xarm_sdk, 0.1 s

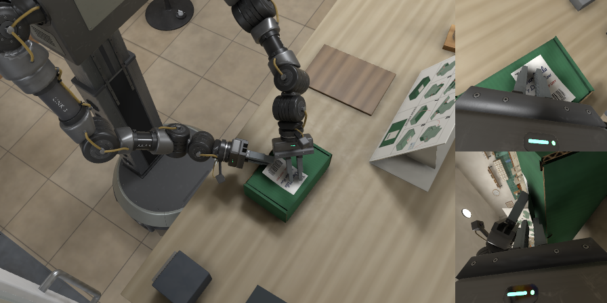R 567 17 102, 90 42 -16, -17 0 -98, 11. L 657 19 96, 44 -48 -76, -74 -68 -1, 16. Base. Camera 894 -479 1265, -34 34 -88, 80 59 -8
right.set_servo_cartesian([567.1, 17.4, 101.7, -99.0, 4.3, -65.6])
right.set_gripper_position(86)
left.set_servo_cartesian([657.4, 18.6, 96.1, -179.6, -40.7, -47.7])
left.set_gripper_position(124)
base.move(0.0, 0.0, 0.0)

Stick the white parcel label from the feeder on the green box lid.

right.set_servo_cartesian([540.4, 3.9, 112.4, -98.4, 4.0, -65.6])
left.set_servo_cartesian([656.2, 18.7, 92.0, -179.9, -40.2, -47.5])
